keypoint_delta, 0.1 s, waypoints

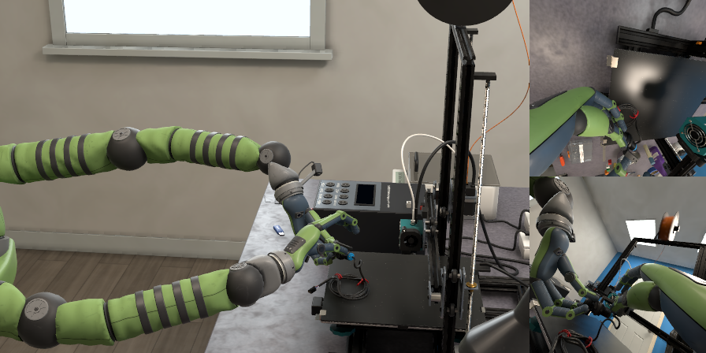R 144 795 1592, 73 50 47, 36 -86 35, 33, tips 18 52 145, 23 101 144, 6 100 144. L 135 803 1652, 52 14 -84, 6 -99 -13, 10, tips 13 -31 146, 25 -55 142, 6 -57 144. Camera 1732, -1 36 93, 100 1 0

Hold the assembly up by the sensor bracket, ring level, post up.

R500500499511475510491523491t502512497i503479501m501485502 L500500500500510502501490500t502482498i497512495m500511495
